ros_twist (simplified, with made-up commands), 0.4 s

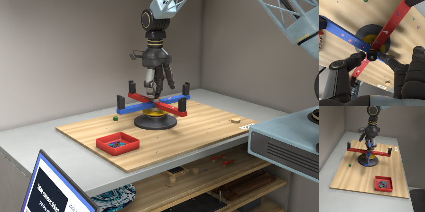R 740 130 135, 0 1 -100, 53 -85 -1, 35, tips 0 -30 176, 30 116 165, 0 29 178, -30 112 167. Camera -523 1038 559, 77 -57 -29, -59 -81 0

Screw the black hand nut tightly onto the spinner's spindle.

twist: {linear: {x: 0.000, y: 0.000, z: -0.001}, angular: {x: 0.00, y: -0.01, z: 1.81}}
gripper: {position: 0.036}
thumb: {thumb_x: 0.000, thumb_y: 0.000, thumb_z: 0.000}
index: {index_x: 0.000, index_y: 0.009, index_z: -0.009}
middle: {middle_x: 0.000, middle_y: 0.000, middle_z: 0.000}
ring: {ring_x: 0.000, ring_y: 0.018, ring_z: -0.014}
